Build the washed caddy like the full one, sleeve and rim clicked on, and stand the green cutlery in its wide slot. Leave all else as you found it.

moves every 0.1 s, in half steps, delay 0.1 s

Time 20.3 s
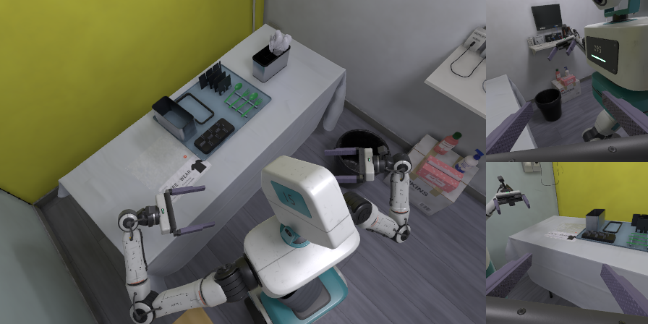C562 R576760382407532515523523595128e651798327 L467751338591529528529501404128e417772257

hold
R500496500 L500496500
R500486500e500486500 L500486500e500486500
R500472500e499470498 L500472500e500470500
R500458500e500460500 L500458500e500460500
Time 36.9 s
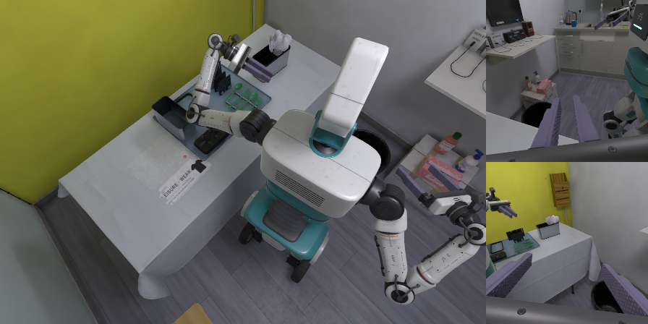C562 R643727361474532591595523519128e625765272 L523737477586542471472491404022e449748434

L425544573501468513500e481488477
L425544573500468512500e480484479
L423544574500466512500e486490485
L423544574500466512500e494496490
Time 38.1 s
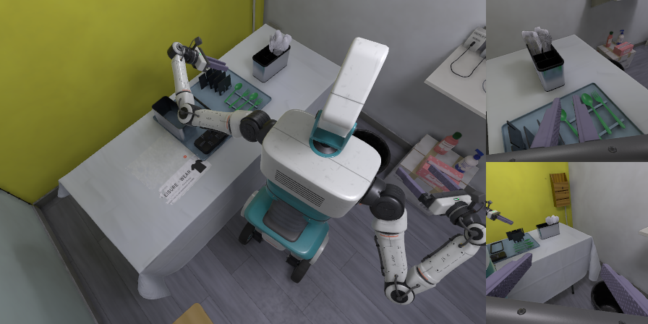C562 R643727361474532591595523519128e625765272 L472767524571562532546493412022e445741431

L421550570501466513500
L421552570501464513500
L426554567500466512500
L443550552501472509500
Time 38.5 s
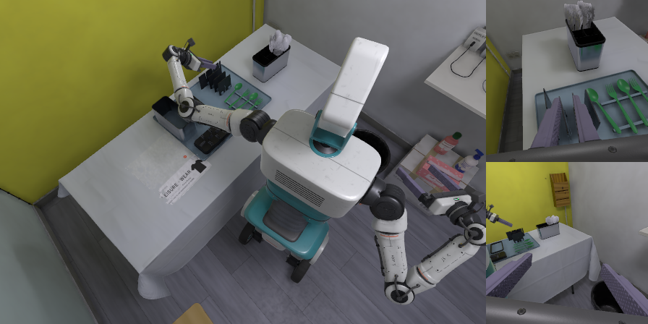C562 R643727361474532591595523519128e625765272 L455778538556568548567498426022e446737436

L460540534500480507500
L480524517500488504500
L494506509
hold
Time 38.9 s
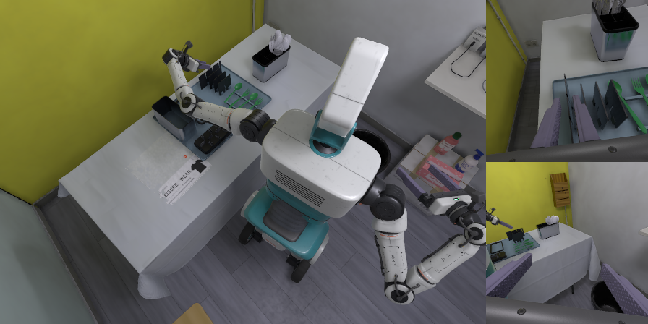C562 R643727361474532591595523519128e625765272 L450784543549569553574500432022e447737438

hold
L506514506
L511526510
L512532511
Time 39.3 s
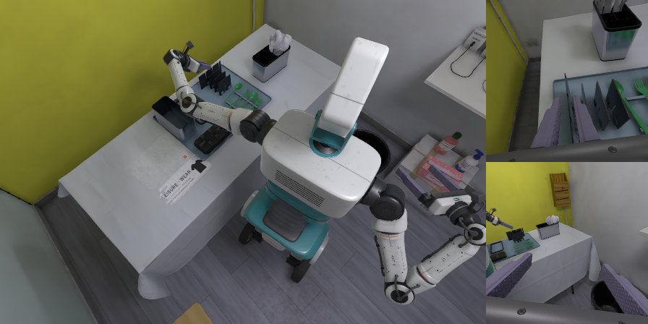C562 R643727361474532591595523519128e625765272 L451786544549569553574500433022e448738439

L510532513
L509530511
L507526507
hold
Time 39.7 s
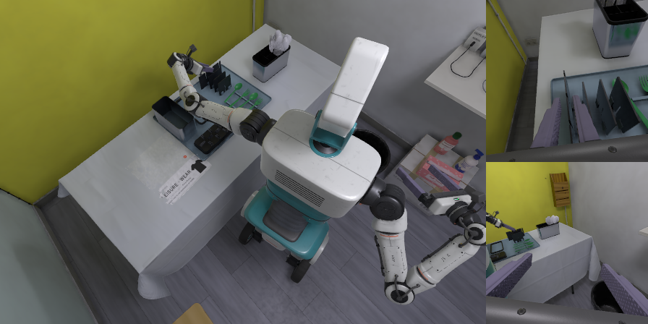C562 R643727362474532591595523519128e625765272 L453793546549569553574500432022e451740442

L501504502
hold
L500500500500500500493
hold
hold
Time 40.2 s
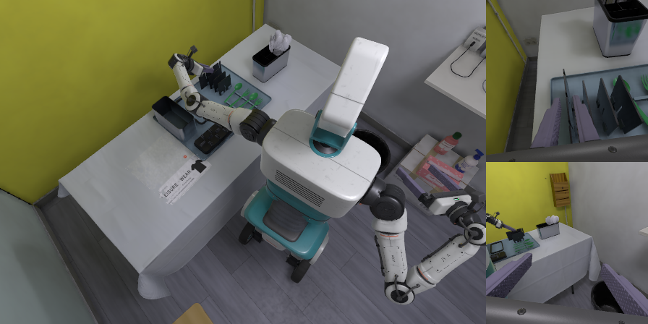C562 R643727361474532591595523519128e625765272 L453793546549569553574500433022e451740442

hold
hold
L500500500500500500494
hold
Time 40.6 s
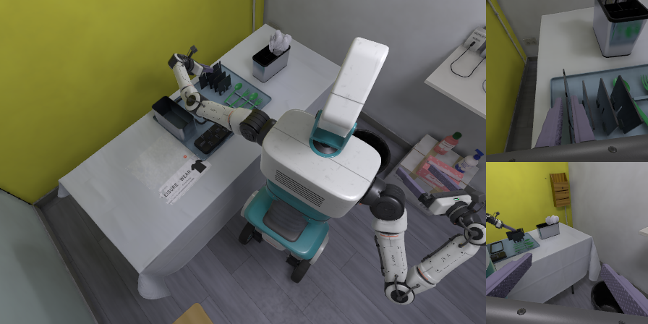C562 R643727361474532591595523519128e625765272 L453793546549569553574500432009e451740442

L500500500500500500497
hold
L498500501500500500497
hold
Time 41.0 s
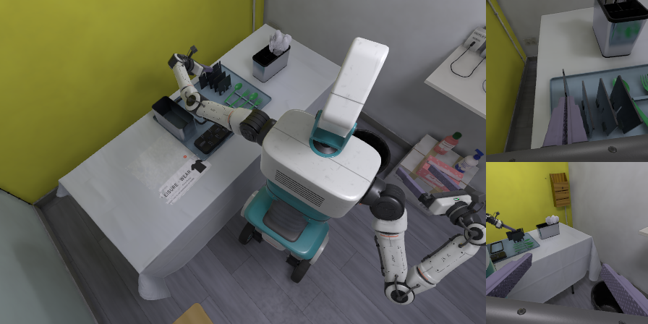C562 R643727361474532591595523519128e625765272 L453793546549569553574500432002e451740442

hold
L498498501501500502504
L499482503
L499460503
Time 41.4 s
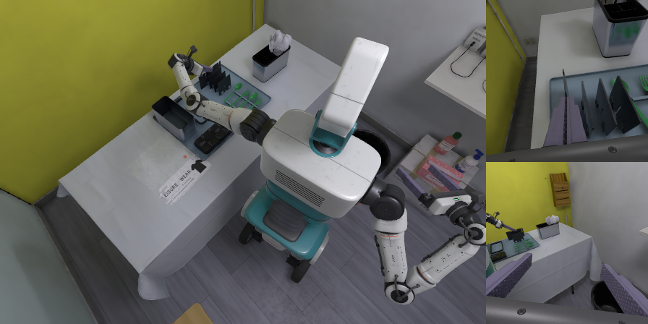C562 R643727362474532591595523519128e625765272 L453792546549569553574500432002e451739442

L498438501
L499426498
L503414489500500500500
L503406479
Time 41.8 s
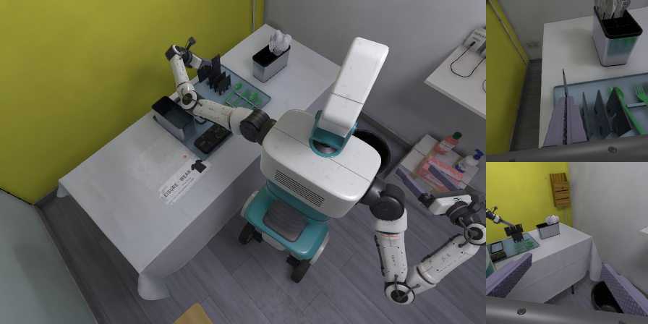C562 R643727362474532591595523519128e625765272 L453776546548569554574501433002e447734439

L506416454e485522465
L507432427
L503448411
L504462401
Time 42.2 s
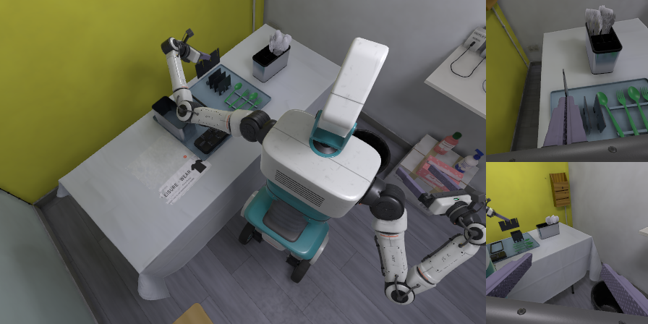C562 R643727362474532591595523519128e625765272 L454761532547569554574501433002e443741428

L506474397
L508482396
L510490395
L509496393
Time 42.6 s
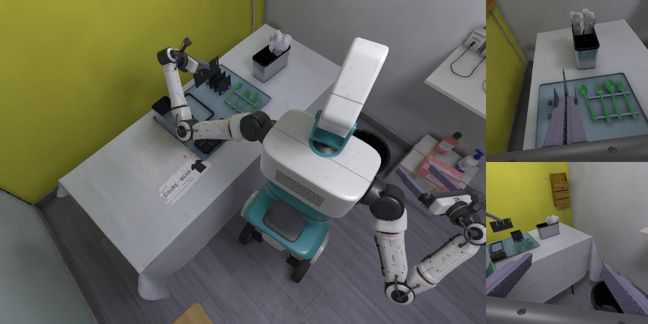C562 R643727362474532591595523519128e625765272 L455756509547569554575501433002e443752414

L509502393e500522413
L510506395e498512402
L510512395e510520411
L510518395e522528415
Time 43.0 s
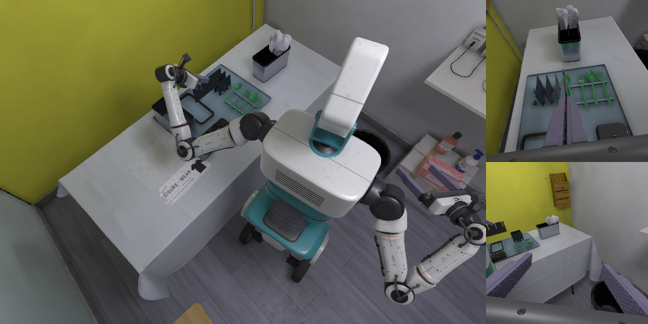C562 R643727361474532591595523519128e625765272 L456757486547570554575501433002e444757394

L511526397e526516401
L509532398e535514401
L508542403
L508554410
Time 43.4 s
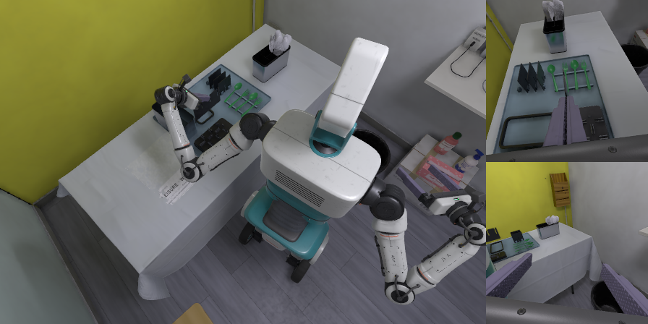C562 R643727361474532591595523519128e625765272 L457763464547570554575501433002e452761373

L508568422
L506576437e560520437
L504570462e541502448
L503556482e526500470
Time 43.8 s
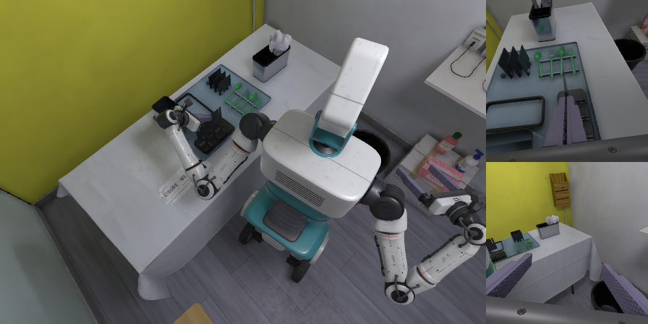C562 R643727361474532591595523519128e625765272 L459778451549569554574500433002e465766360

L501532494
hold
L500500500
hold
hold
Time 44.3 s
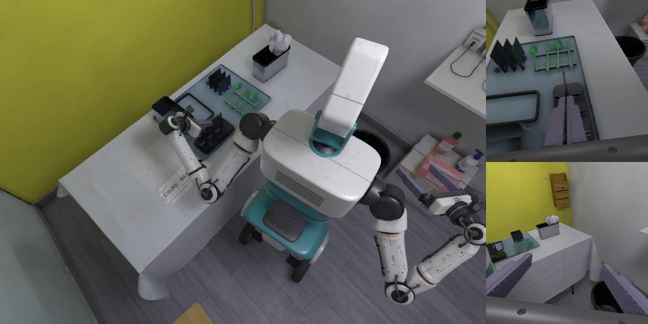C562 R643727361474532591595523519128e625765272 L459783450548569553574500433002e466766358

L500506500
L500514500
L500518500
L500516500
L500516500
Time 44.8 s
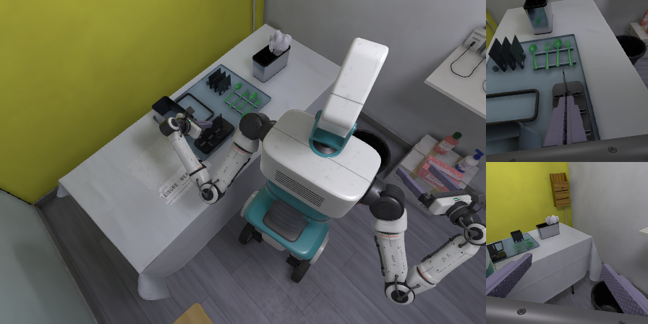C562 R643727361474532591595523519128e625765272 L459786450548569553574500433002e468767358

L500514500
L500510500
hold
L500500500
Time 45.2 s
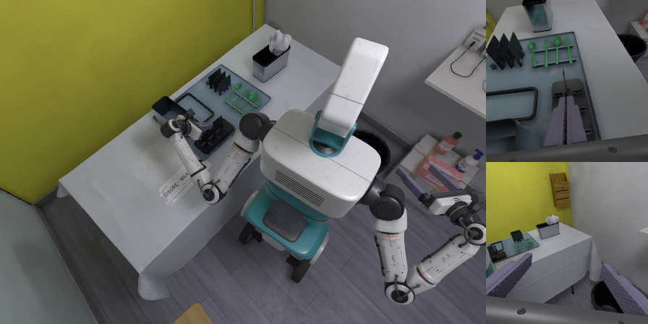C562 R643727361474532591595523519128e625765272 L459788450548569553574500433002e469768358

hold
L500500500500500500518
hold
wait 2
L500496500
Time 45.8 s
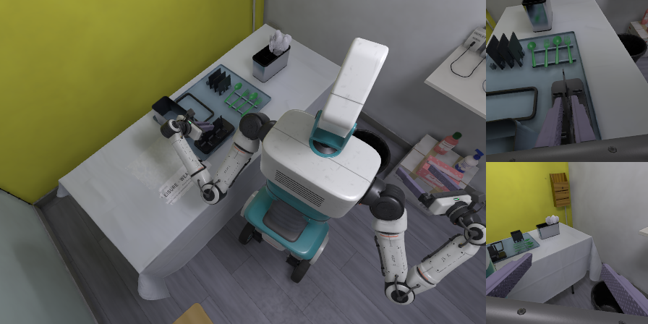C562 R643727361474532591595523519128e625765272 L459788450548569553574500433020e469768358

L500480500
L503460501
L513440501501504497500
L527426502504510495500
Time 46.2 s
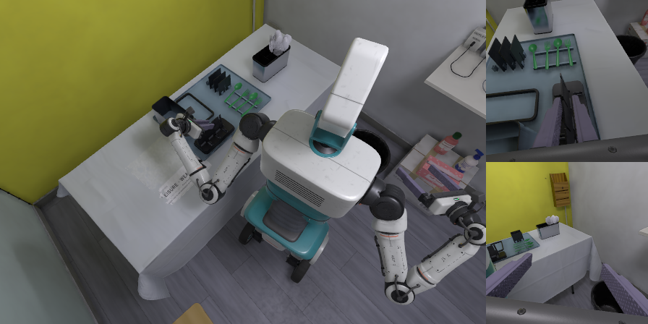C562 R643727361474532591595523519128e625765272 L459782450549569553574500432020e465765358

L545416505506516491500
L563414506507520489500
L573416507509524487500
L579420505509528485500
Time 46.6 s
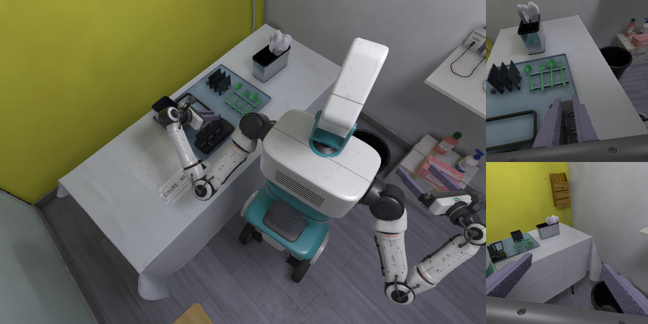C562 R643727361474532591595523519128e625765272 L470764451559564549565499424020e458761362

L583424505509530485500
L586428505511530484500
L589434506510530482500
L586444505510528482500
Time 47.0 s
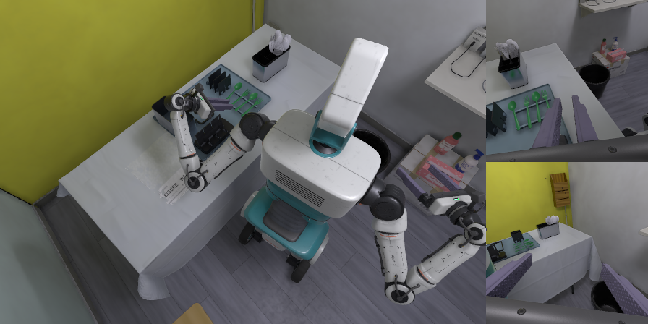C562 R643727361474532591595523519128e625765272 L489748452576553538546499411020e452760372

L568468503508522486500
L546492502506516491500
L524502501504510495500
hold
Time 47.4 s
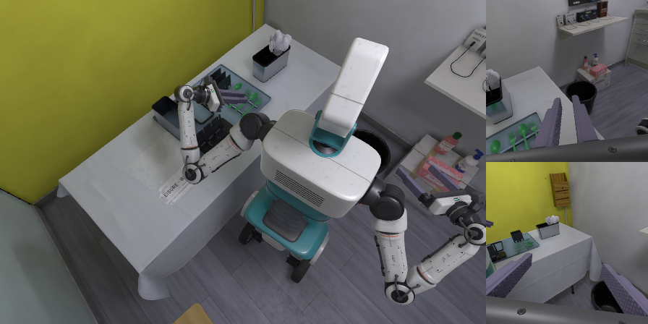C562 R643727361474532591595523519128e625765272 L501742452584545529533500405020e451762377

hold
hold
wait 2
L498500501
hold
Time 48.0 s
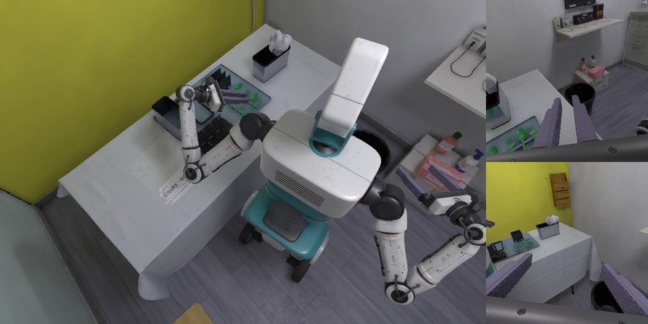C562 R643727361474532591595523519128e625765272 L502742452585544528531500405020e451762378

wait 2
B500500501
B500500504
B500500508
B500500512
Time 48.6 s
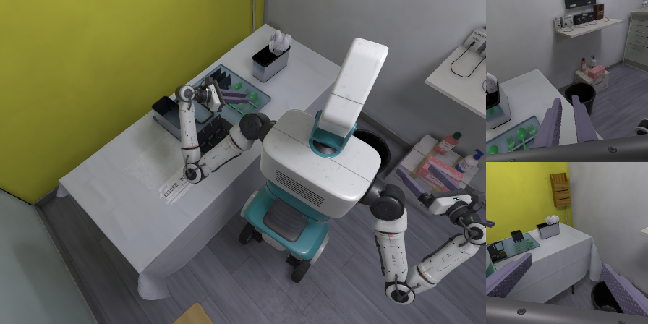C562 R643727362474532591595523519128e626765272 L501742452585544529532500405020e451762377

B500500514
B500500515
B500500514
B500500511
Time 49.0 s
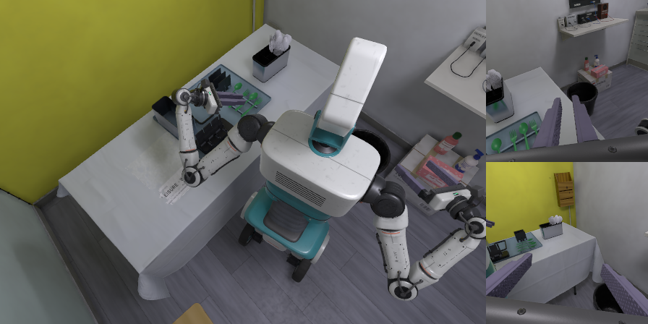C562 R643727366470532590594523523128e629765276 L497742450584544532536500407020e450762372

B500500507
hold
hold
hold
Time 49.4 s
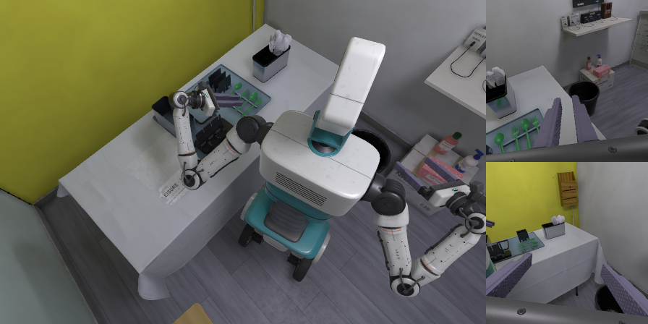C562 R642727368468532589594523525128e630765277 L495742449583544534537500407020e450762371

B500500501
B500500503
B500500503
B500500503
B500500504
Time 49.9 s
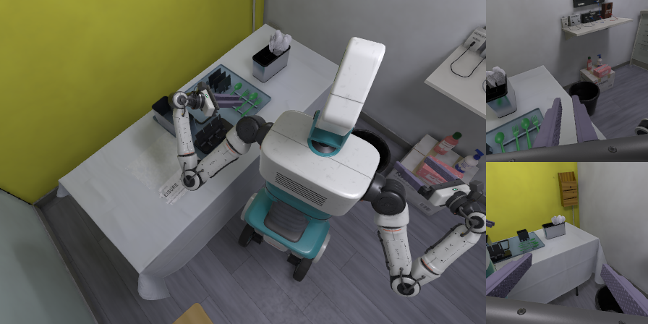C562 R642727368468532589594523526128e631765277 L494742449583544534538500408020e449762370

B500500505
B500500505
B500500505
B500500506
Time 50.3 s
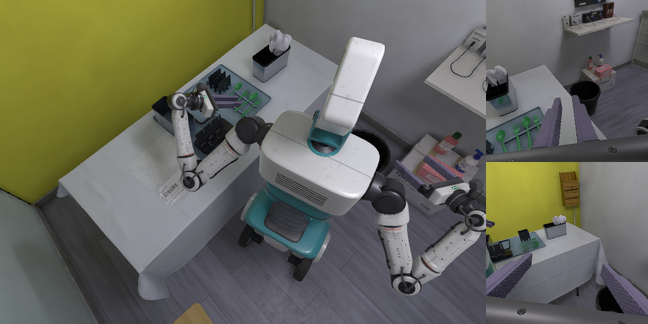C562 R642727370466532588593523527128e632765279 L493742448582544535539500408020e449762369

B500500506
B500500506
B500500507
B500500508
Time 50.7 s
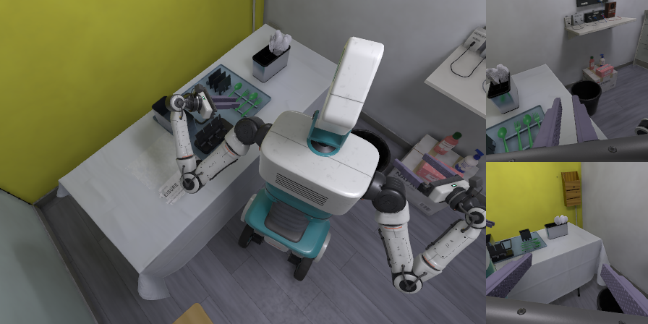C562 R642727371465532588593523529128e634765280 L491742447582544537541500409020e449762367

B500500508
B500500508
B500500508
B500500508
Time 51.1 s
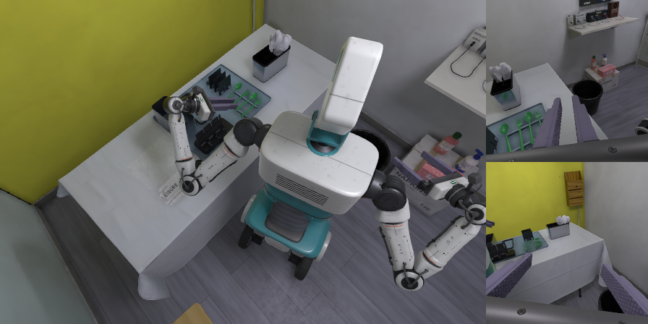C562 R641727373463532587592523531128e635765282 L489742445581544539543500410020e449762365

B500500509
B500500509
B500500509
B500500509
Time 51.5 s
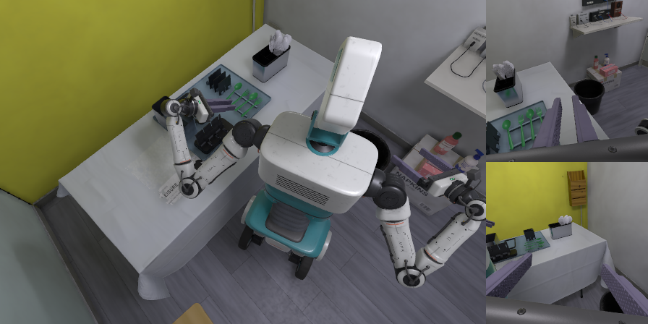C562 R640727376460532586591523534128e637765285 L486742444580544541546500411020e448762361

B500500509
B500500509
B500500508
B500500508
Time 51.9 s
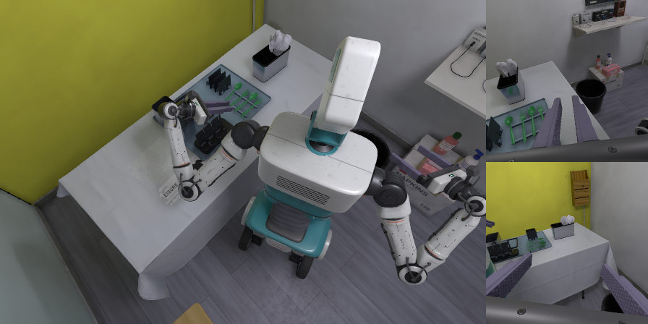C562 R640727379458532585590523536128e639765287 L484742442579544543548500412020e448762359

B500500509
B500500509
B500500508
B500500507
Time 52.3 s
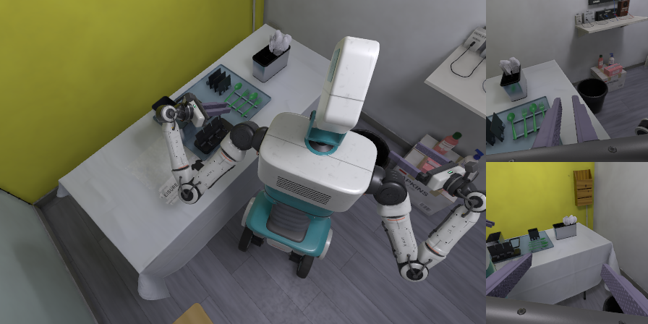C562 R639727381456532584589523538128e641765289 L482742440577544545550500414020e448762356

B500500507
B500500507
B500500507
B500500506
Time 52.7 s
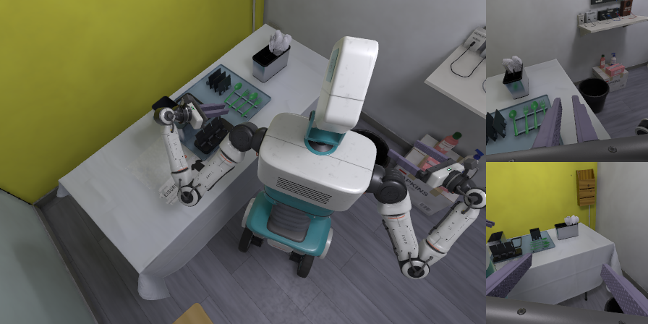C562 R638727383454532583589523540128e641765291 L480742439577544547552500415020e448762354

B500500506
B500500506
B500500505
B500500504
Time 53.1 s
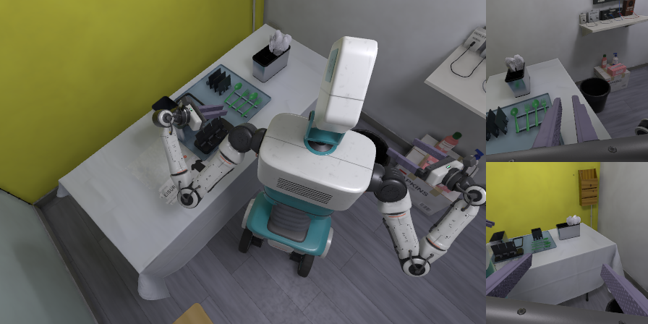C562 R638727385452532582588523542128e643765293 L478742437576544548554500416020e448762352

B500500504
B500500503
B500500502
B500500502
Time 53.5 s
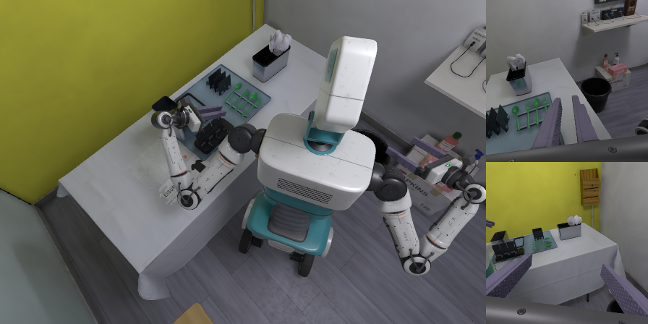C562 R637727385452532581587523543128e643765294 L477742436575544549555500416020e448762351

hold
B500500501
B500500502
B500500513
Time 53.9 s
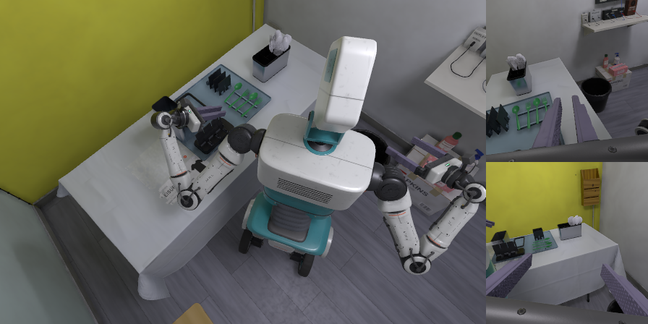C562 R637727386451532581587523543128e644765294 L477742436575544549555500417020e448762351

B500500528
L499500498 B500500539
R498500501 B500500538
B500500524
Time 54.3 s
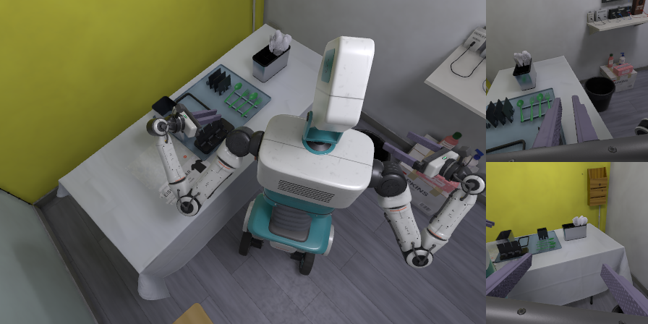C562 R635727392445532577584523549128e647765301 L471742431571544555561500421020e448762343

hold
R502500499 B500500500
B500500501
B500500503
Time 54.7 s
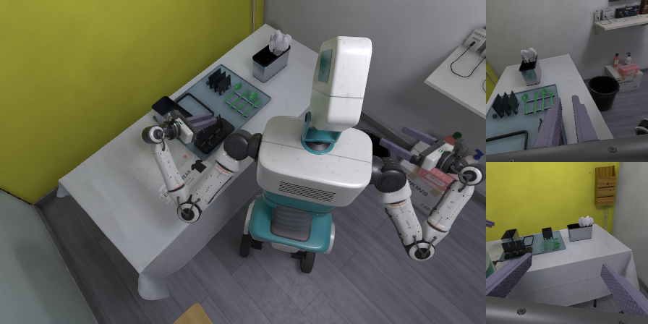C562 R633727396442532575582523553128e650765306 L468742427569544558564500424020e449762339

B500500504
B500500505
B500500506
B500500507
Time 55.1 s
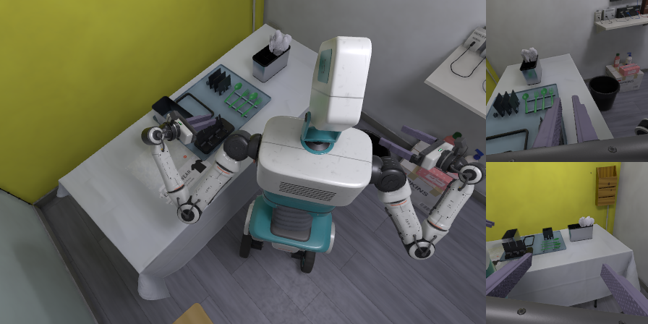C562 R632727397441532574581523554128e650765307 L467742426568544559565500424020e449762337

B500500508
B500500509
B500500510
B500500511
